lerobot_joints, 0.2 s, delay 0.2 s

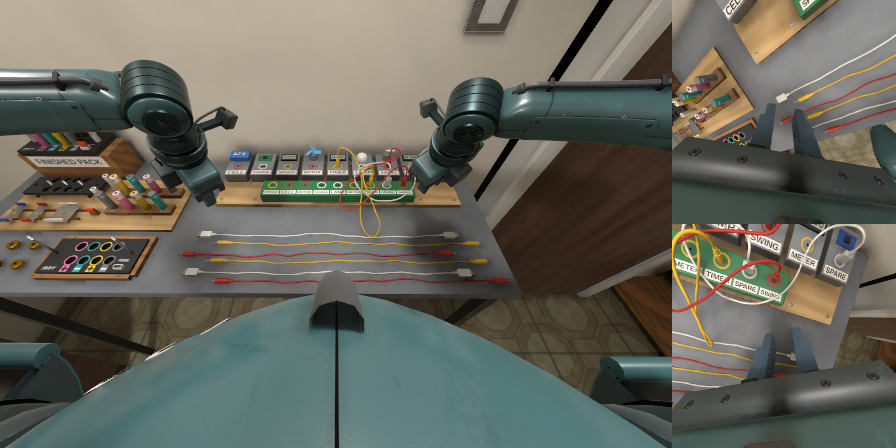R joints 102 46 -105 116 71 -79 41, 483 -198 129, 38 -12 -92, 46 -84 29, 23. L joints 112 53 -111 122 81 -88 21, 429 252 149, 24 24 -94, -68 -65 -34, 23. Torso joints 371. Base. Head 0 52. Camera 104 0 472, 62 0 -79, 0 -100 0
{"right_j1.pos": 101.8, "right_j2.pos": 46.4, "right_j3.pos": -105.2, "right_j4.pos": 115.5, "right_j5.pos": 71.0, "right_j6.pos": -79.3, "right_j7.pos": 40.7, "right_grip.pos": 21, "left_j1.pos": 111.6, "left_j2.pos": 52.7, "left_j3.pos": -111.2, "left_j4.pos": 121.8, "left_j5.pos": 80.8, "left_j6.pos": -87.6, "left_j7.pos": 21.4, "left_grip.pos": 21, "t1.pos": 370.6, "forward.pos": 0.0, "left.pos": 0.0, "turn_left.pos": 0.0, "pan.pos": 0.1, "tilt.pos": 51.9}

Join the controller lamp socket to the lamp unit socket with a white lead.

{"right_j1.pos": 105.1, "right_j2.pos": 40.8, "right_j3.pos": -109.5, "right_j4.pos": 111.7, "right_j5.pos": 81.4, "right_j6.pos": -90.1, "right_j7.pos": 19.1, "right_grip.pos": 21, "left_j1.pos": 109.5, "left_j2.pos": 47.1, "left_j3.pos": -114.7, "left_j4.pos": 116.2, "left_j5.pos": 82.0, "left_j6.pos": -92.3, "left_j7.pos": 8.4, "left_grip.pos": 21, "t1.pos": 367.2, "forward.pos": -0.1, "left.pos": 0.0, "turn_left.pos": 0.0, "pan.pos": 0.1, "tilt.pos": 51.9}
